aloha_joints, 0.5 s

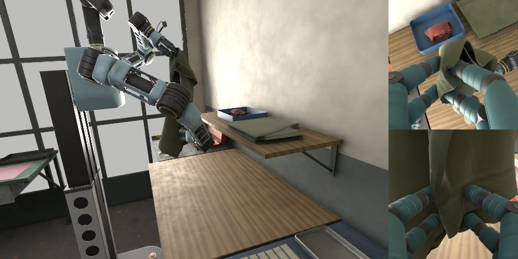R joints 63 27 -117 71 24 56 125, 416 48 300, -11 99 0, 99 11 0, 26, tips 19 -22 131, 19 21 131, -19 21 131, -19 -22 131. L joints 112 43 -59 132 88 -102 150, 387 93 699, 69 -16 -71, -40 -90 -18, 0, tips 18 -2 129, 19 -17 131, -19 -20 129, -19 -5 127. Torso joints 892. Base. Camera 189 -989 589, 24 94 -25, 96 -27 -8
[1.952, 0.757, -1.034, 2.298, 1.545, -1.787, 2.613, 0.00, 0.018, -0.002, 0.129, 0.019, -0.017, 0.131, -0.019, -0.020, 0.129, -0.019, -0.005, 0.127, 1.103, 0.463, -2.036, 1.231, 0.413, 0.980, 2.183, 0.23, 0.019, -0.022, 0.131, 0.019, 0.021, 0.131, -0.019, 0.021, 0.131, -0.019, -0.022, 0.131, 0.892, 0.000, 0.000, 0.000]

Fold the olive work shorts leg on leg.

[1.953, 0.756, -1.033, 2.298, 1.545, -1.789, 2.613, 0.00, 0.019, -0.021, 0.117, 0.019, 0.014, 0.113, -0.019, 0.006, 0.117, -0.019, -0.026, 0.110, 1.100, 0.458, -2.032, 1.237, 0.414, 0.969, 2.179, 0.06, 0.019, -0.012, 0.131, 0.019, 0.010, 0.131, -0.019, 0.010, 0.131, -0.019, -0.015, 0.131, 0.892, 0.000, 0.000, 0.000]
